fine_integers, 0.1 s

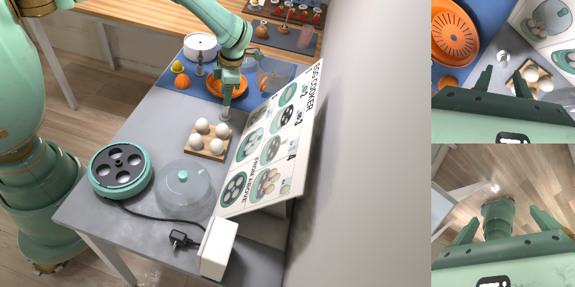R 385 -143 956, 0 0 -100, 0 -100 0, 110. L 423 577 956, -1 0 -100, 81 -58 -1, 45. Base. Camera 850 106 1517, -43 45 -78, 66 74 7
38502,-14324,95609,31413,-2,-14,11000,42333,57732,95645,-27886,-14326,129,4475,0,0,0

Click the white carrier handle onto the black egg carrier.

38524,-14356,95591,31413,-1,-14,11000,42422,58014,95411,-27841,-14313,41,4475,21,2,-5
